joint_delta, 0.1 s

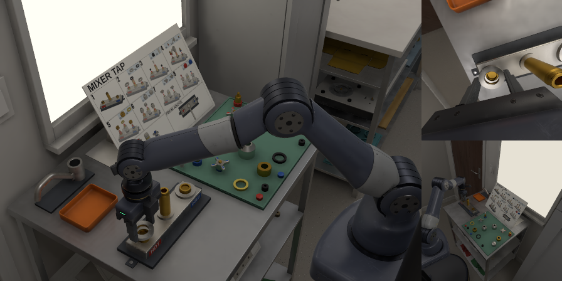R joints -42 55 53 0 72 34, 500 397 930, 0 0 -100, 14 -99 0, 54. Torso joints 496. Base. Camera -145 928 1917, 48 -59 -65, -77 -64 1

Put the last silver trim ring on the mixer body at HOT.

R500500505500495500489 B500500500
